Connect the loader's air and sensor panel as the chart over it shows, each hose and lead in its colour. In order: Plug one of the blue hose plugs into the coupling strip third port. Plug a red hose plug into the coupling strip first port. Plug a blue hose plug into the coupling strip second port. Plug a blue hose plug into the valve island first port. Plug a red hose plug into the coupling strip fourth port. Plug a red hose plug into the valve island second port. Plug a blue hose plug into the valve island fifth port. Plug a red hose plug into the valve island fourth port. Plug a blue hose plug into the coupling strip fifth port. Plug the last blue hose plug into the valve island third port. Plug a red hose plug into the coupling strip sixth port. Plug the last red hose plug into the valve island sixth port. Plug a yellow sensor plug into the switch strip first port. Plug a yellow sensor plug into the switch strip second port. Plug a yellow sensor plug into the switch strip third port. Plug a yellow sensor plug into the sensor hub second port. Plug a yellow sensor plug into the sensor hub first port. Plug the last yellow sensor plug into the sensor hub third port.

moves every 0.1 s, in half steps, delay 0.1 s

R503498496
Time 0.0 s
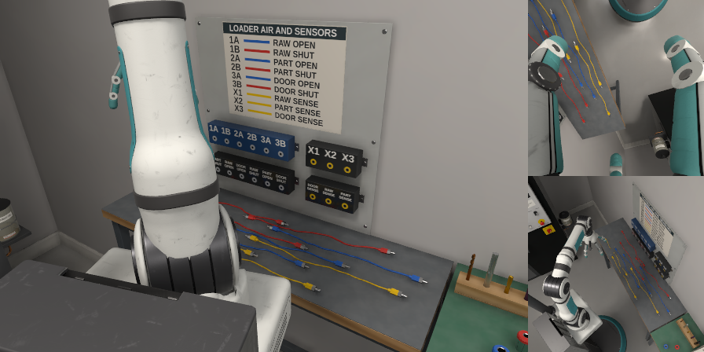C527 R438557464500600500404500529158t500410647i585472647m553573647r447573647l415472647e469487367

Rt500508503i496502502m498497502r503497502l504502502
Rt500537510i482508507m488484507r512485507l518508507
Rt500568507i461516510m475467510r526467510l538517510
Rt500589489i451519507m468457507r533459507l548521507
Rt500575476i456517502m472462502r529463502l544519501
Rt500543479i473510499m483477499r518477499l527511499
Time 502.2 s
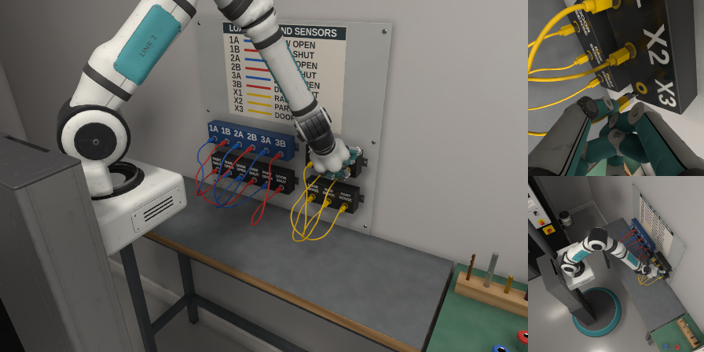C527 R547627502536579549591481464014t500492646i486504620m515522608r493507648l520507592e472493447

hold
hold
R504498501505490497500
R508498501509480493500
R506498501507486495500
R504498503
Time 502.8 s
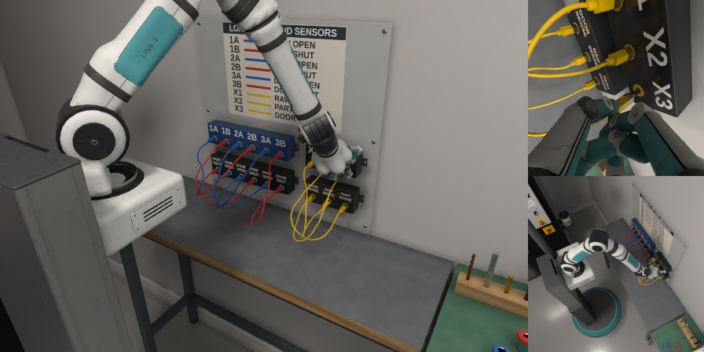C527 R548627503534576555594480471014t500492646i486504620m515522608r493507648l520507592e475494446

R501498504
R499498504
R500498502
R502498502
hold
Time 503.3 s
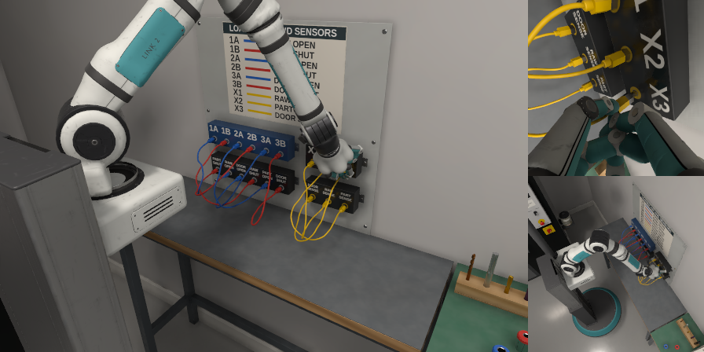C527 R549627504534576556594480471014t500492646i486504620m515522608r493507648l520507592e475495446

hold
hold
R505498507
R510496516
R513496522
R515498522
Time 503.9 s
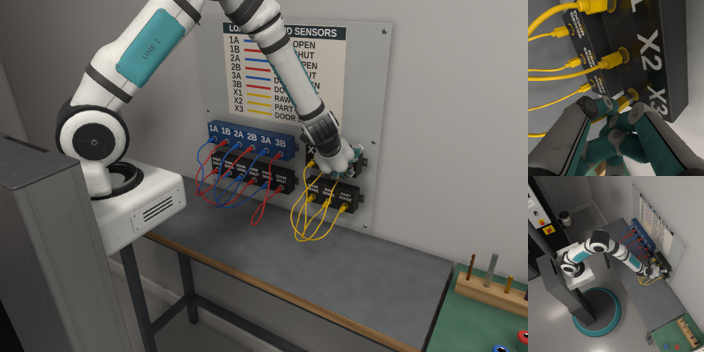C527 R550627506533576555594480471015t500491646i486504620m515522608r492506648l520507592e476496448

R515496518t500505498r507499497
R512498516t500510493r510501496
R510498514t500513491r513503495
R508498511t500514490r515500494
R506496503502500498500t500516489r518496491
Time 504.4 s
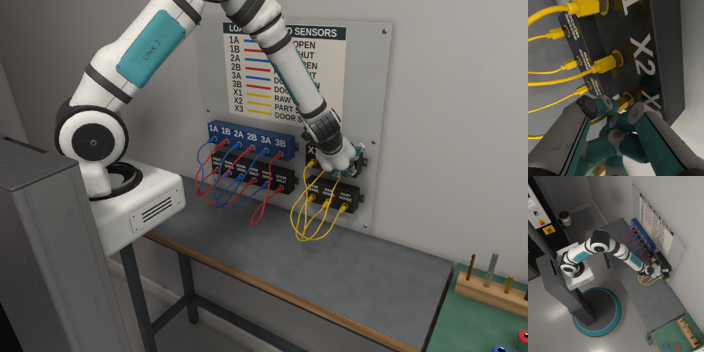C527 R551627507533577555594480472015t500492645i486504620m515522608r492508647l520507592e476497448

R501496496t500517488r518495491
hold
R502494500
hold
R504494501
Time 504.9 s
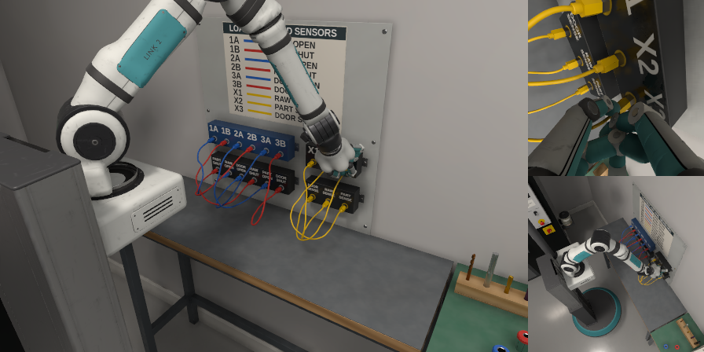C527 R550627507533576555594480471014t500494645i486504620m515522608r495511647l520507592e476496448

Rt500492503r495500499
Rt500486503r491502500
Rt500486503r489502500
Rt500486502r495502501
Rt500499498r503500500
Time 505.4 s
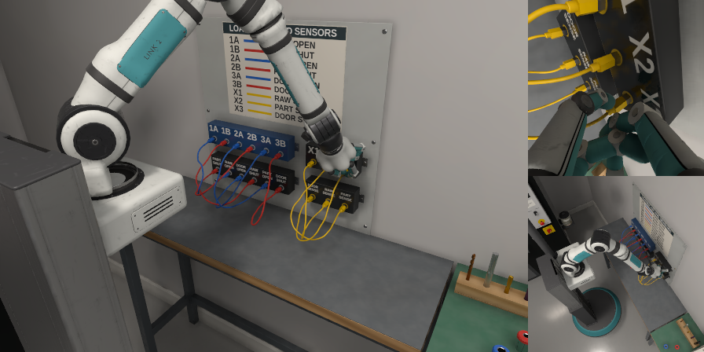C527 R551627507533576556594480471027t500481648i486504620m515522608r486512647l520507592e476496448

Rt500507496r506499500
Rt500511495
Rt500508496
Rt500505497
hold
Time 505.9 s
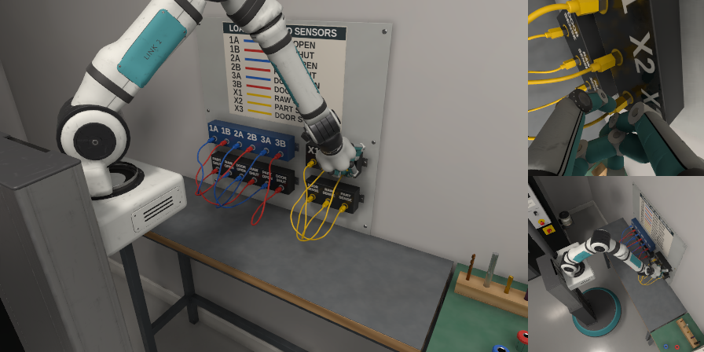C527 R551627507533576556594480471019t500488642i486504620m515522608r491511647l520507592e476496448

hold
R495490495
R492480489t500499501
R483468477
R475456464502500498500t500499501
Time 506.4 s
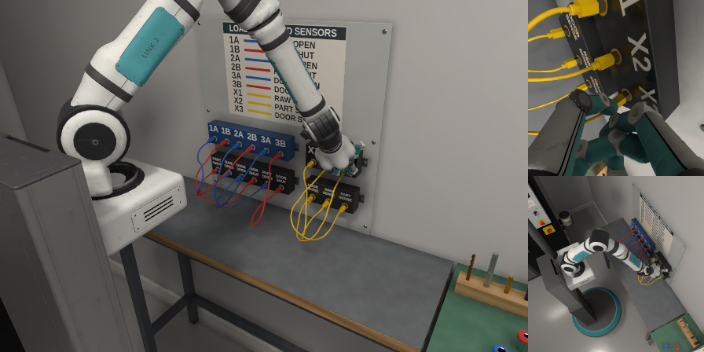C527 R548622504534576556594480471019t500489642i486504620m515522608r491511647l520507592e473493445

R467446451507502497500t500499501
R458444439508504497500t500498502
R453444433507504495500
R453446433507504495500t500498502
R457448437509502495500
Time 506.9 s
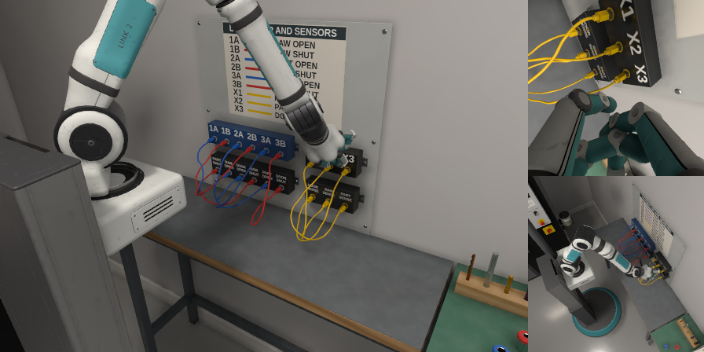C527 R538608488539571559592478467020t500487644i486504620m515522608r491511647l520507592e458480434

R462454444507502495500
R472466457505502497500
R482480473
R492492489502500500500
hold
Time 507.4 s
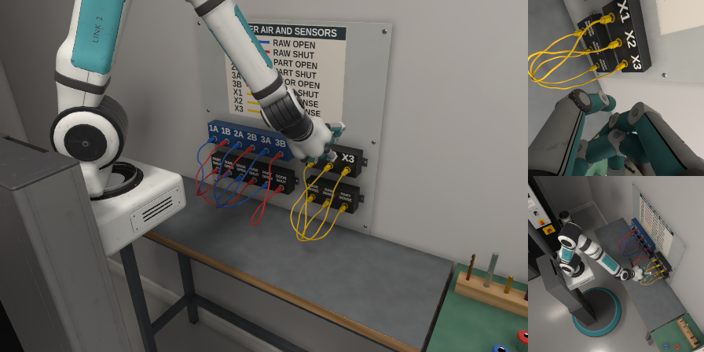C527 R532600479541567562591477465021t500486645i486504620m515522608r491511647l520507592e448475428

hold
R500498498
hold
Rt500492500r495507500
Rt500486501
Rt500486501r495507500
